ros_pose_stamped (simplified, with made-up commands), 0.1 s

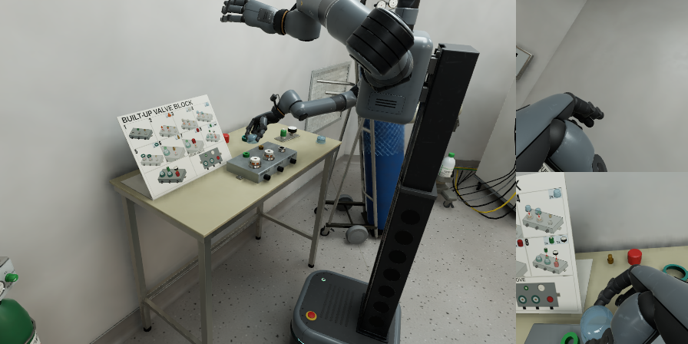R 540 -55 960, 13 65 -75, 88 -43 -22, 24, tips 16 16 123, 26 69 125, 6 44 64, -13 42 57. L 494 165 1439, 74 -64 -21, -67 -67 -32, 96, tips 17 13 122, 29 -106 123, 6 -107 125, -18 -107 121. Base. Camera 31 1163 1493, 32 -82 -47, -92 -39 5
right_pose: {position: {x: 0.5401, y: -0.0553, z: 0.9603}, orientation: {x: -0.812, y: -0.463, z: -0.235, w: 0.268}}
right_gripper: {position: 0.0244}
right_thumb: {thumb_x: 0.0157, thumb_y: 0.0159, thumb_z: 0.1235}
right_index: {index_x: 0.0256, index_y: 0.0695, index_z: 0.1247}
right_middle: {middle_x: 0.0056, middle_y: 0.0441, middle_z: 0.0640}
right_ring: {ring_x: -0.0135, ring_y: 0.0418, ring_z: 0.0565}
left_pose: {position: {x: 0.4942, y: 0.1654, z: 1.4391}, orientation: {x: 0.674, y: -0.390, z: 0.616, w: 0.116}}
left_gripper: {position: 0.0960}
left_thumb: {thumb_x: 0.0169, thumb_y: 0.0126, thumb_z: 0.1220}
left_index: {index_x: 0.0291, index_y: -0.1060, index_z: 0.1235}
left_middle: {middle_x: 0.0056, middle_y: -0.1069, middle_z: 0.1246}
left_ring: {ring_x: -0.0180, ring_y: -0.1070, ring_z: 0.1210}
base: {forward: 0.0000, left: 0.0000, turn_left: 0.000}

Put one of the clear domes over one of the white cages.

right_pose: {position: {x: 0.5182, y: -0.0083, z: 0.9683}, orientation: {x: -0.798, y: -0.484, z: -0.211, w: 0.290}}
right_gripper: {position: 0.0093}
right_thumb: {thumb_x: 0.0175, thumb_y: 0.0305, thumb_z: 0.1217}
right_index: {index_x: 0.0246, index_y: 0.0559, index_z: 0.1209}
right_middle: {middle_x: 0.0056, middle_y: 0.0441, middle_z: 0.0637}
right_ring: {ring_x: -0.0133, ring_y: 0.0419, ring_z: 0.0564}
left_pose: {position: {x: 0.4941, y: 0.1654, z: 1.4394}, orientation: {x: 0.674, y: -0.390, z: 0.617, w: 0.116}}
